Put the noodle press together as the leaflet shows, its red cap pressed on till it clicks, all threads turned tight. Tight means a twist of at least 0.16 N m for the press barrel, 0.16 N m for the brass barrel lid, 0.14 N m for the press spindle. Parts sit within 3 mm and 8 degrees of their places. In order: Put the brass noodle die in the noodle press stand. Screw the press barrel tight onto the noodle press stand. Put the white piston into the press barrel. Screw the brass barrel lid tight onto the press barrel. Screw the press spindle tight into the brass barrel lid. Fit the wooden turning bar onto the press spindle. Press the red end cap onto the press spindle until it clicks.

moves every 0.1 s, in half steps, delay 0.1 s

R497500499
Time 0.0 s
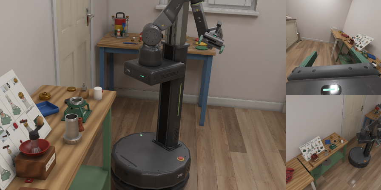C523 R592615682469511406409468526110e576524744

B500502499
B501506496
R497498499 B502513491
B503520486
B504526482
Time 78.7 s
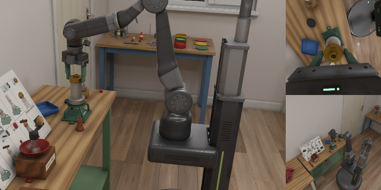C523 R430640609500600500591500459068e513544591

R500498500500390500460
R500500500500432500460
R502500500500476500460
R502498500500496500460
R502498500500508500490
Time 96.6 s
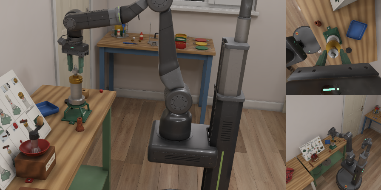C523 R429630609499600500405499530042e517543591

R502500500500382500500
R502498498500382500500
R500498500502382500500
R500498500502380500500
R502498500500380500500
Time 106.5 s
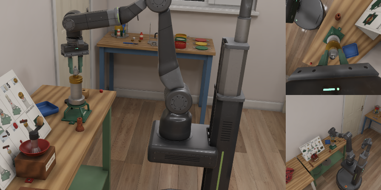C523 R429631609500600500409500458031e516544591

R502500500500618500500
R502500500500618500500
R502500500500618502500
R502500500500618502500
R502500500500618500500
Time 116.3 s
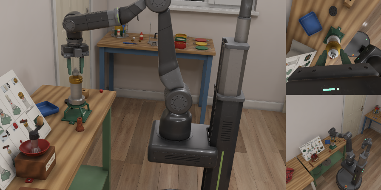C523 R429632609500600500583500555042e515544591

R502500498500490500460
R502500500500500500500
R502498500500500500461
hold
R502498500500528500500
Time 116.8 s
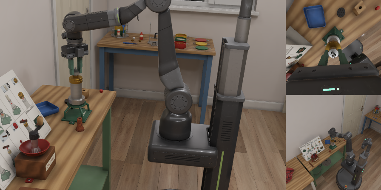C523 R429632609500600500571500570031e515544591

R502500500500574500500
R502500500500606500500
R502500500500616500500
R502500500500618500500
R502500500500618500500
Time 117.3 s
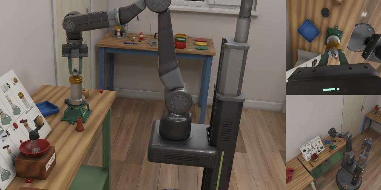C523 R429632609500600500600500509031e515544591

R502500500500618502500
R502500500500620502500
R502500500498620500500
R502500500498618500500
R502500500500618500500
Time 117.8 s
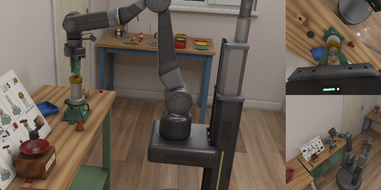C523 R429632609500600500552500415031e515544591

R502500500500618500500
R502500500498618500500
R502500500498618500500
R502500500500618500500
R502500498500620500500
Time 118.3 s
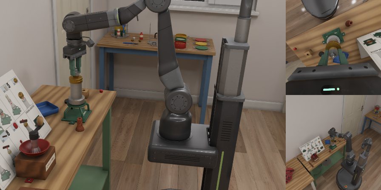C523 R429633609500600500457500410031e515544591

R502500498500620502500
R502500498500618502500
R502500498498618500500
R502500500498618500500
R502500500500618502500
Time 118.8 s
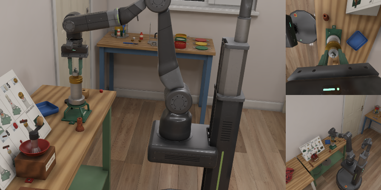C523 R429633609500600500400500510031e515544591

R502500498500618500500
R502500498500592500500
R502500498500546500500
R502500500500514500500
hold
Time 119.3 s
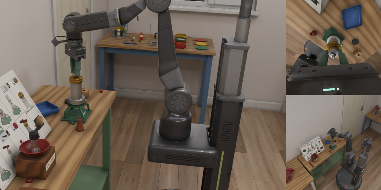C523 R429633609500600500441500581031e515544591

hold
R502500500500526500500
R502500500500544500500
R502500500500532500500
R502500500500512500500
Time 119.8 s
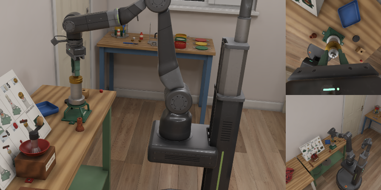C523 R429633609500600500456500590031e515544591

hold
hold
R502500500500502500518
hold
hold
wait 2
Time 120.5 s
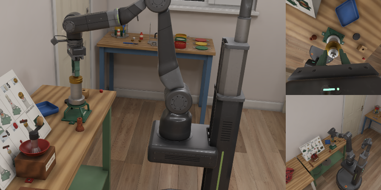C523 R430633609500600500460500592048e515544591

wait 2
R500498498
hold
R502498500
hold
R502488500
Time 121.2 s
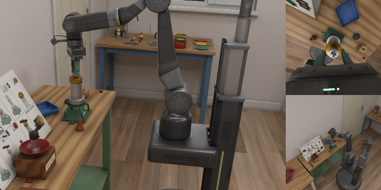C523 R429633609500600500461500592049e515544591

R502470500
R502450498
R501436494500500502500
R502446476500498502500
R500470447500494502500
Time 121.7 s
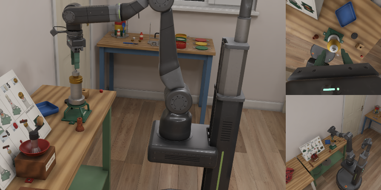C523 R429622608499600500461500592049e518543591

R496490417501482506500
R494498392502468514500
R492498377501456520500
R493498372500446524500
R491498369500440528500
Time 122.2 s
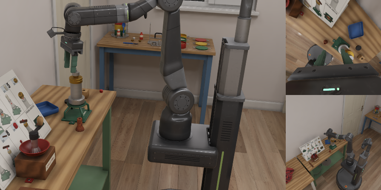C523 R428619581488599500438493578049e524542586

R491498369501436531500
R491496369501436531500
R491496369502438529500
R492498367503438523500
R494498368505438519500
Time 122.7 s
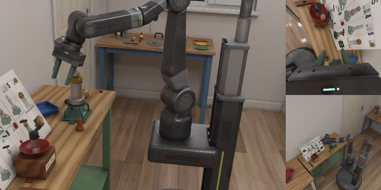C523 R425619546466593488410471531049e530541583

R493500370508438515500
R495498370510440512500
R495502370512440512500
R497506372514440512500
R496516376518440513500
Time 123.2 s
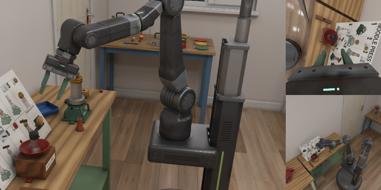C523 R424619510464591477412459476049e522544572

R496534380524442516500
R496556392530444517500
R495578410538446516500
R497594429542446514500
R498608447545446513500
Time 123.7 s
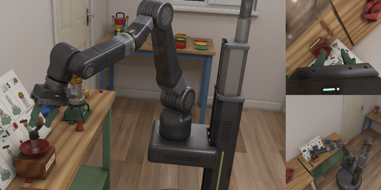C523 R423631483464592483440463429049e511553551

R498614459545450511500
R497618465543454510500
R499614469533464507500
R500608476522476503500
R501588482512488502500
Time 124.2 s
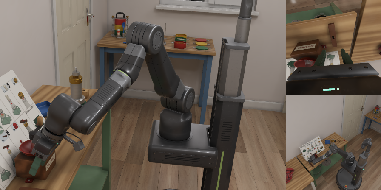C523 R422662470458591503481494402049e503569529

R501562492506494501500
R500534500
hold
R502500502
hold
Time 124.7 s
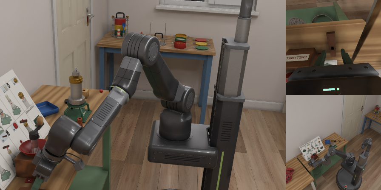C523 R421678468458590506488500401049e500576522

hold
R499510504498502500500
R499524506498502498500
R499528506
R500522502
R502512502
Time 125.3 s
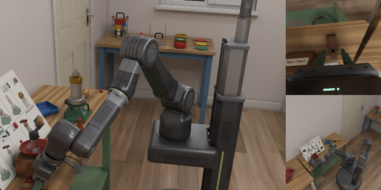C523 R421682468459591505487500401049e499578521

R502504502
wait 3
R502498500500500500460
R502498500500500500460
R502498502500500500460
hold
R500498502500500500460
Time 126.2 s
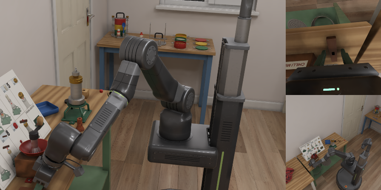C523 R421684469459591505487500401041e498579520

hold
R502496502
R502478502
R502454502
R503424507498504500500
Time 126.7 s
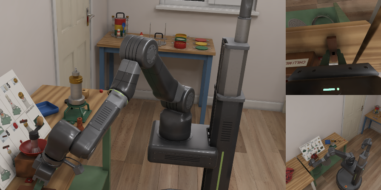C523 R421681469459591505487500401023e499578521

R502398510498510500500
R502382514496516497500
R504376515497522493500
R506372517497530493500
R505372521497534493500
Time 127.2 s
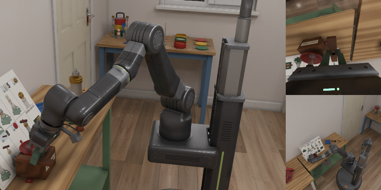C523 R422655471462592508476498403023e503568529

R505376531497534493500
R505382545497534493500
R506392566497534493500
R507408586497536493500
R507430604499536496500
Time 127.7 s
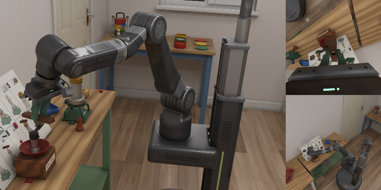C523 R423620484472595516444497418023e505562537

R506450618501536496500
R509472627503534496500
R509486629503534496500
R509496629502536498500
R509498631502536498500
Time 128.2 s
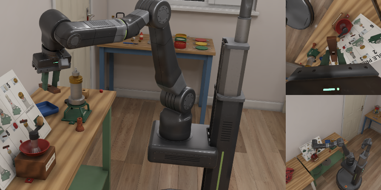C523 R425611516482595524420500441023e509552555

R509498631504536499500
R509498631504534499500
R509500631506534501500
R509498631506536501500
R509498631506536501500
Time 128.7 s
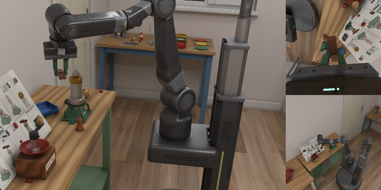C523 R427611552492595531405502470023e515546570

R509498631508534501500
R509498631510534501500
R509498631510534503500
R507500628508528503500
R506502622508524503500
